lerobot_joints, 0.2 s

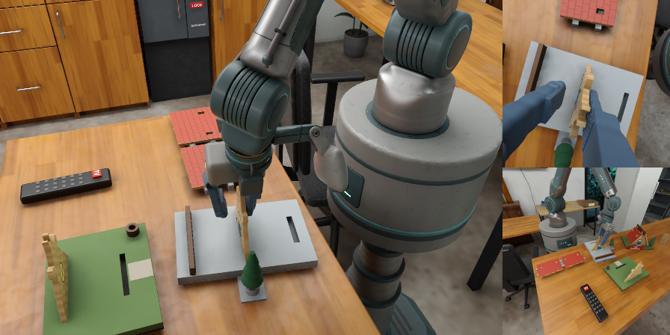R joints -29 27 115 -16 49 -41, 444 167 86, -5 -27 -96, -99 14 1, 30. Torso joints 280. Base. Camera 601 693 608, -24 -74 -63, -95 30 0
{"j1.pos": -28.7, "j2.pos": 27.3, "j3.pos": 114.9, "j4.pos": -16.4, "j5.pos": 48.9, "j6.pos": -41.2, "grip.pos": 33, "t1.pos": 279.7, "forward.pos": 0.0, "left.pos": 0.0, "turn_left.pos": 0.0}

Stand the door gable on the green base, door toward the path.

{"j1.pos": -28.6, "j2.pos": 28.3, "j3.pos": 115.2, "j4.pos": -16.7, "j5.pos": 47.4, "j6.pos": -40.8, "grip.pos": 33, "t1.pos": 279.8, "forward.pos": 0.0, "left.pos": 0.0, "turn_left.pos": 0.0}
